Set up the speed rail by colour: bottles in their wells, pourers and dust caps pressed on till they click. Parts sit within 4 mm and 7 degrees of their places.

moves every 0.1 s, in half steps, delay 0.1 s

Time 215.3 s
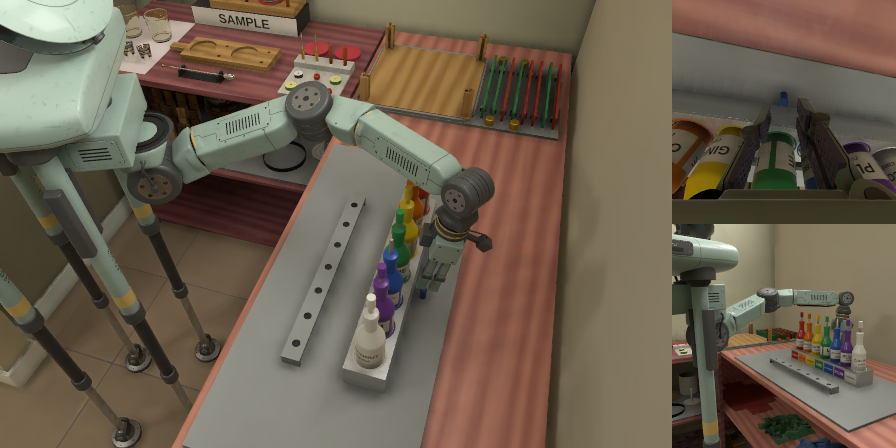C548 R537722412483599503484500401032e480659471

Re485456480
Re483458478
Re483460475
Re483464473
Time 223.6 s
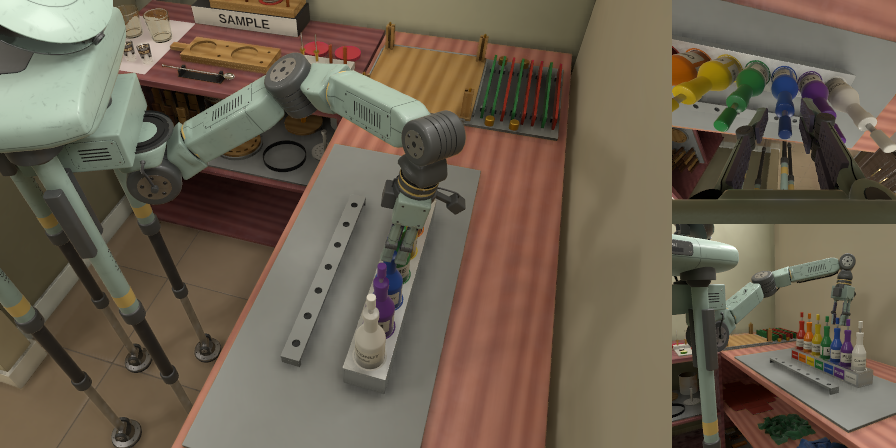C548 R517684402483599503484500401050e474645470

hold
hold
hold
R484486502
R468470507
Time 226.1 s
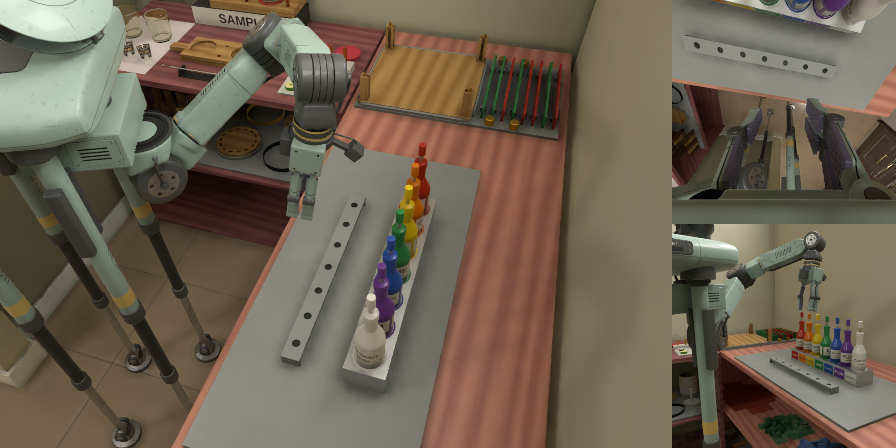C548 R477666416483599503484500401055e462638495

hold
hold
hold
hold
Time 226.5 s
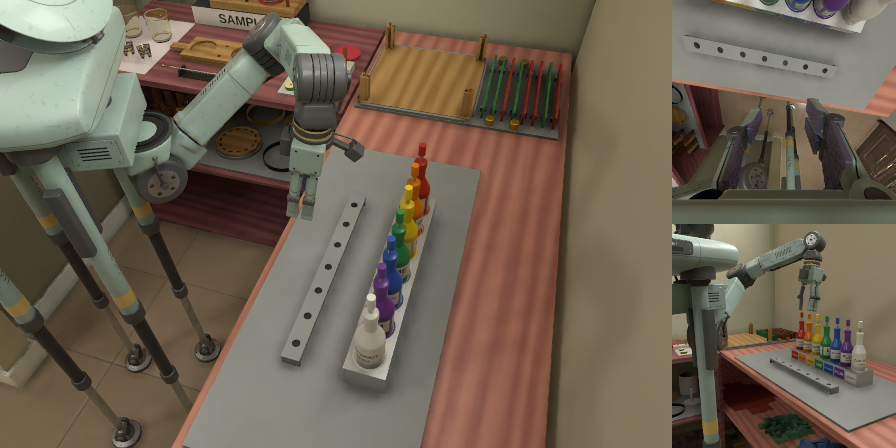C548 R477666416483599503484500401055e462638495

done
